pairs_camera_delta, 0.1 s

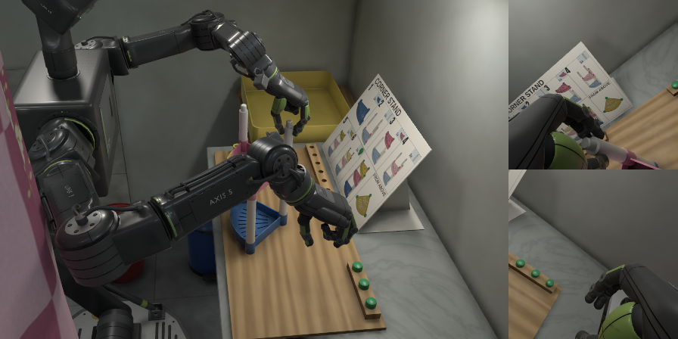R 127 128 961, -1 81 59, 99 -6 10, 35, tips 15 22 124, 23 72 125, 6 72 125, -10 40 66, -21 39 60. L 82 -96 1240, -4 81 59, -99 3 -11, 15, tips 16 -31 124, 24 -61 125, 6 -60 125, -10 -43 56, -22 -42 51. Base. Camera 957, 2 -81 -59

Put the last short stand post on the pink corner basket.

R: position x=+0 y=+0 z=+0 grip=-1 thumb thumb_x=+0 thumb_y=+0 thumb_z=+0 index index_x=+0 index_y=+0 index_z=+0 middle middle_x=+0 middle_y=+0 middle_z=+0 ring ring_x=+0 ring_y=+0 ring_z=+0 little little_x=+0 little_y=+0 little_z=-1 | L: position x=-1 y=+8 z=+6 rotation rx=+0.1 ry=+0.1 rz=-0.1 grip=-15 thumb thumb_x=+0 thumb_y=-8 thumb_z=-2 index index_x=-1 index_y=+4 index_z=-1 middle middle_x=+0 middle_y=+5 middle_z=-2 ring ring_x=-1 ring_y=+0 ring_z=+0 little little_x=+0 little_y=+0 little_z=+0 | base forward=+0 left=+0 turn_left=+0.0
